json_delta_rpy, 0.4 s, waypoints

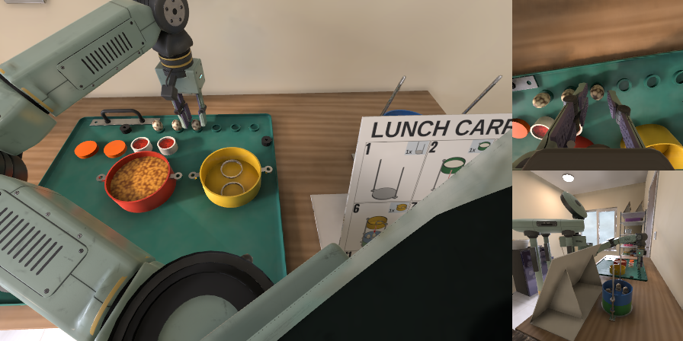R 675 -145 46, -1 0 -100, -65 -76 0, 33. Base. Head -33 55. Camera 217 -39 437, 48 -31 -82, -54 -84 0

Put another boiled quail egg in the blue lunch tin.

{"arm": {"position": {"x": 0.7, "y": -0.6, "z": -12.6}, "rotation": {"roll": -0.1, "pitch": -0.1, "yaw": 0.0}}, "base": {"forward": -0.1, "left": 0.0, "turn_left": 0.0}}
